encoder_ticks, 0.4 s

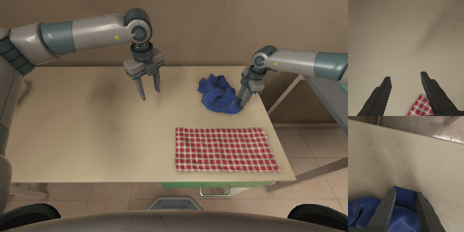R joints 85 47 -105 87 -93 71 -53, 648 -352 813, 0 0 -100, -100 -6 0, 40. L joints 87 29 -86 108 -92 94 -62, 563 98 964, 0 0 -100, 64 -77 0, 60. Torso joints 708. Base. Head 0 55. Camera 128 -1 1422, 57 0 -82, 0 -100 0
3011,2585,854,3037,988,2857,1448,40,3037,2382,1074,3276,1003,3113,1343,60,708,0,0,2048,2049,2673

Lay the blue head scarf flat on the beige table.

3007,2583,854,3033,988,2854,1446,29,3037,2381,1074,3274,1003,3113,1341,60,708,0,0,2048,2051,2673
